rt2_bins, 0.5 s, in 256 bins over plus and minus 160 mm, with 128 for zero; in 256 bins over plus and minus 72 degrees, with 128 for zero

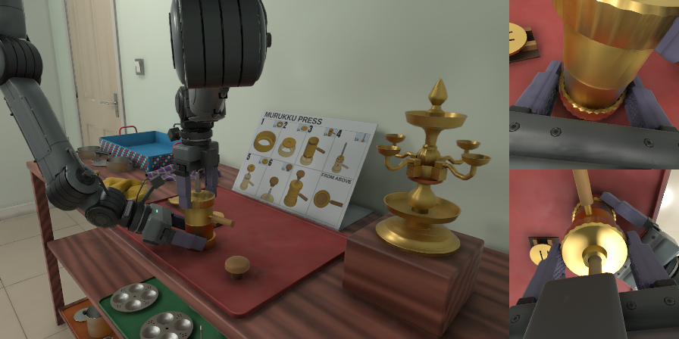R 203 -99 123, 0 -1 -100, -100 7 0, 73. L 200 -96 28, 65 -64 -41, -70 -71 0, 73. Base. Camera -364 -581 401, 83 49 -28, 51 -86 1

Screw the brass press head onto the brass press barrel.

0 128 127 128 129 128 23 86 128 128 128 128 128 128 84 128 128 128
